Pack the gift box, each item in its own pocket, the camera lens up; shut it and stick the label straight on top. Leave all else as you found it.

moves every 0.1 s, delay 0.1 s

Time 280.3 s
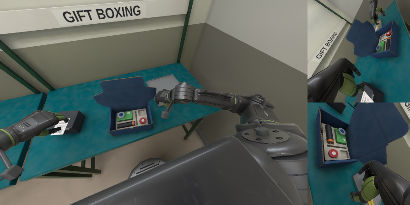C554 R518621338519597518421504561038t515510625i515583625m507544574r490540566l479539559e604583306 L403601296484591538445524420013t515473624i515434626m506456574r490460566l479461560e390599195 E480553

R528503537504502494500
R520505539504503494500
R510507539505503495500
R494512536505502495500
R482515532504502495500e470517518
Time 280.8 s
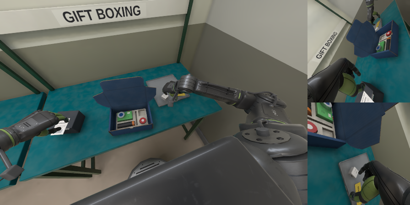C554 R527624357528593523424507565038t515510625i515583625m507544574r490540566l479539559e605580306 L403601296484591538445524420013t515473624i515434626m506456574r490460566l479461560e390599195 E480553

R479514523504502496500
R482510515503501497500
R490505506
R498500501
hold
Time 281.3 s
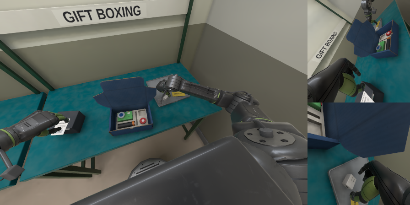C554 R519630366534590526426509567038t515510625i515583625m507544574r490540566l479539559e593588313 L403601296484591538445524420013t515473624i515434626m506456574r490460566l479461560e391599195 E480553

R501499499
hold
R500502500
R501505500
R502508500
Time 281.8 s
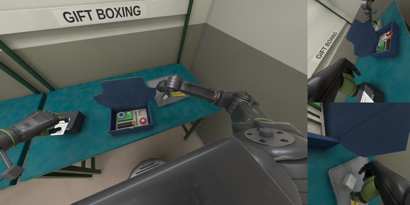C554 R519631367534590526426508567038t515510625i515583625m507544574r490540566l479539559e593588312 L403601296484591538445524420013t515473624i515434626m506456574r490460566l479461560e391599195 E480553

R502510500501500500500
R501512500
R501512500
R501509500
R501506500
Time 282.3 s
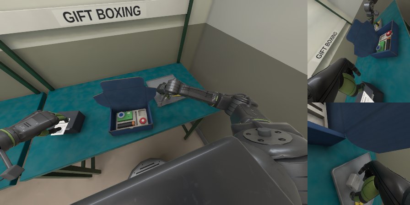C554 R519637367534590527426508567038t515510625i515583625m507544574r490540566l479539559e592590311 L403601296484591538445524420013t515473624i515434626m506456574r490460566l479461560e391599195 E480553

hold
R501500499
Rt500504500i500494501
hold
Rt500504500i500495500
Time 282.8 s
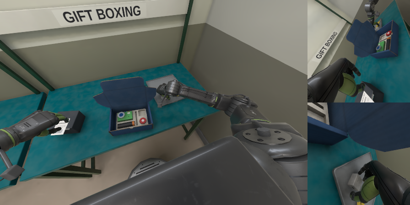C554 R519638367534590527426508567034t515512625i515579626m507544574r490540566l479539559e592590311 L403601296484591538445524420013t515473624i515434626m506456574r490460566l479461560e391599195 E480553

Rt500503500i500494500
Rt500504500i500493500
hold
Rt500504500i500493500
Rt500505500i500493500
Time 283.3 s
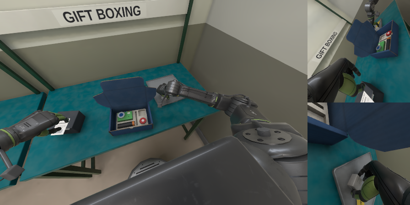C554 R519638367534590527426508567025t515517625i515571626m507544574r490540566l479539559e592590311 L403601296484591538445524420013t515473624i515434626m506456574r490460566l479461560e391599195 E480553

Ri500497500
Rt500505499i501494498
Rt501509498i502489497m500500497r500500497l500501498
Rt501513497i502485496l501500497
R501498499t501514498m500500497r500500497l501500497
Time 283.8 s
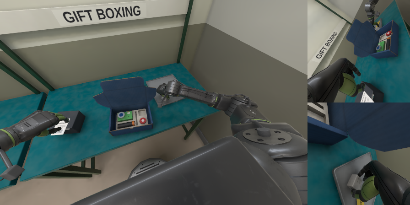C554 R519638367534590527426508567023t515518624i515568625m507544572r490540564l479539558e592590311 L403601296484591538445524420013t515473624i515434626m506456574r490460566l479461560e391599195 E480553

R501492499m500500497r500500497l501501497
R500485500t500514498m500500497r500500497l501500497
R500478500m500500497r500500497l500500498
R500472500500499500500m500500497r500500497l500500498
R501466507500495500500
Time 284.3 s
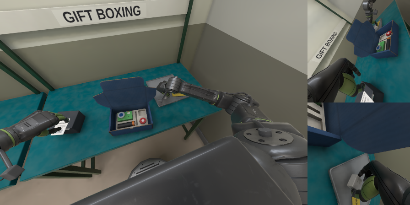C554 R520631367534590527426508566023t515518624i515568625m507544568r490540560l479539554e593589312 L403601296484591538445524420013t515473624i515434626m506456574r490460566l479461560e391599195 E480553

R504467509500490500500m500500497r500501497l500501498
R508477491500488500500
R511488467500486500500m500500497
R512495452500485500500t501514498m500501498r499501499l500501499
R511497448500485500500
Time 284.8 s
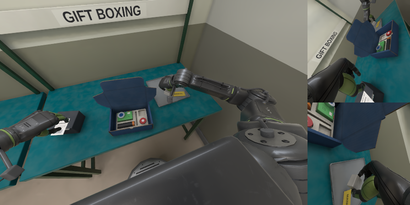C554 R523619361528590534414508550023t515518624i515568625m507544564r491541557l479540552e600581310 L403601296484591538445524420013t515473624i515434626m506456574r490460566l479461560e391599194 E480553

R504498452499486500500
R496498459499486500500m500501499r500502499l500501499
R484498467499485500500
R474498475499485500500
R462497483499485500500e476515520
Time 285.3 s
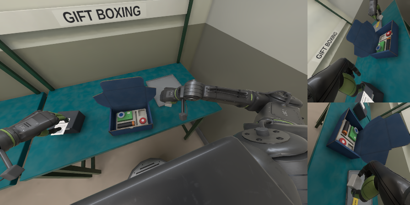C554 R518619338516590540403508521024t515518624i515568625m507546563r490543556l478542551e608577304 L403601296484591538445524420013t515473624i515434626m506456574r490460566l479461560e390599195 E480553

R454496490500485500500e466521525
R449496494500485500500e457522527
R448496495499486500500
R448496496500486501500
R452498495500486501500
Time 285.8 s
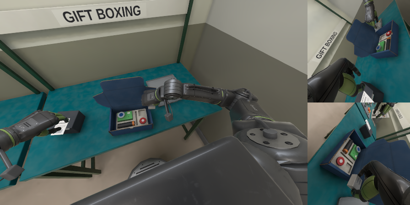C554 R494617334506590543400509496024t515518624i515568625m507546562r490543556l478542551e591585315 L403601296484591538445524420013t515473624i515434626m506456574r490460566l479461560e390599195 E480553

R468508496500491500500
R485518498500496500500
R497525499500498501500
R501526499
R502522499
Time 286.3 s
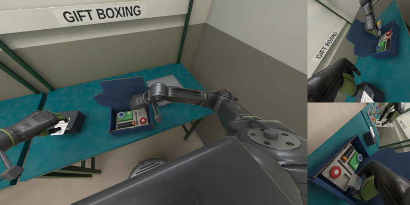C554 R481627333501590543402508484024t515518625i515568625m507546562r490543556l478542551e579592318 L403601296484591538445524420013t515473624i515434626m506456574r490460566l479461560e391599195 E480553

R501515500
R501507500
R501501499
hold
hold
hold
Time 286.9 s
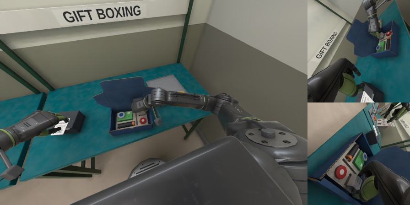C554 R481631333500590543402508484024t515518625i515568625m507546562r490543556l478542551e579594316 L403601296484591538445524420013t515473624i515434626m506456574r490460566l479461560e391599195 E480553

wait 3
R501500500
R501501500
R500502499
R500503499501500501500
R500504499
R501504499
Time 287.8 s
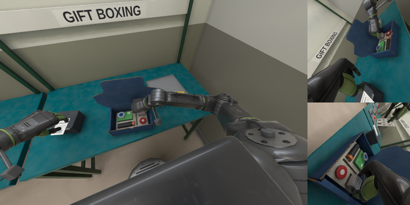C554 R481632333500590544402508484024t515518625i515568625m507546562r490543556l478542551e579594316 L403601296484591538445524420013t515473624i515434626m506456574r490460566l479461560e391599195 E480553

R501504499
R501504500
R501503500
R501502499
hold
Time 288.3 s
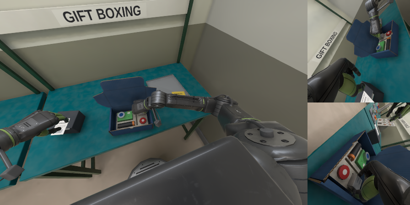C554 R481635333500590544402507484024t515518625i515568625m507546562r490543556l478542551e580595315 L403601296484591538445524420013t515473624i515434626m506456574r490460566l479461560e391599195 E480553

hold
hold
Rt500507499i501493499
Rt500500501i500499500
Rt500498500i500502500
Rt500496500i500504500
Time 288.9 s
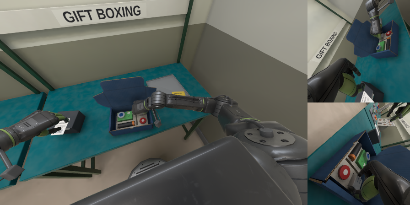C554 R481636333500590544402507484025t515517625i515569626m507546562r490543556l478542551e580596315 L403601296484591538445524420013t515473624i515434626m506456574r490460566l479461560e391599195 E480553

Rt500496499i500508499m500499503r500499502l500499501
Rt500498500i500507500m500498507r500496504l501498505
Rt500500499i500504500m500498507r500499505l500499504
Rt500501500m499499507r500499503l501498504
R501495499m499500505r500501504l500499504
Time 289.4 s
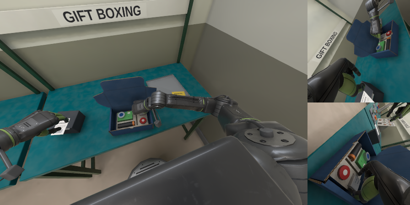C554 R481635333500590544402507484030t515515624i514577626m507543569r490541560l478540555e580596315 L403601296484591538445524420013t515473624i515434626m506456574r490460566l479461560e391599195 E480553

R500489499l501499504
R499480499t500501500m500500502r500501503
R499472498r500500502
R501469498l500500501
R503470498499501500500r500499501
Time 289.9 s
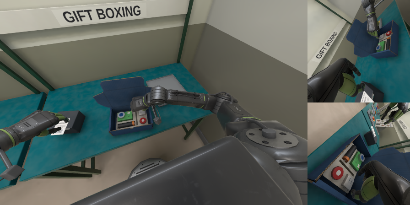C554 R480626333500590544402507484029t515516624i515577626m506543574r490541564l479539559e578593317 L403601296484591538445524420013t515473624i515434626m506456574r490460566l479461560e391599195 E480553

R510477498499505501500r500499501
R521488498498510503500
R530496498497514504500
R535500498497516504500r500500501
R529502498497513503500
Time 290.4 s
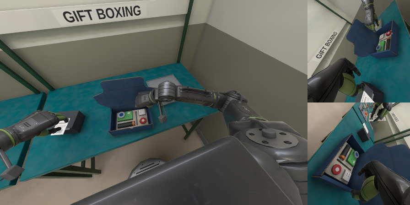C554 R490618332503592540400503500029t515516624i515577626m506543574r490540566l479539559e585589316 L403601296484591538445524420013t515473624i515434626m506456574r490460566l479461560e391599195 E480553

R515501499
R503500500500502500500
hold
hold
Rt500499500i500501500
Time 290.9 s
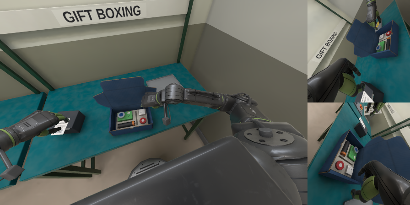C554 R496619332504592538400501510029t515516624i515577626m506543574r490540566l479539559e592589312 L403601296484591538445524420013t515473624i515434626m506456574r490460566l479461560e391599195 E480553

Rt500494501i500508501
Rt500483501i500517501
Rt500476499i501521499
Rt500478498i501520497
hold
hold
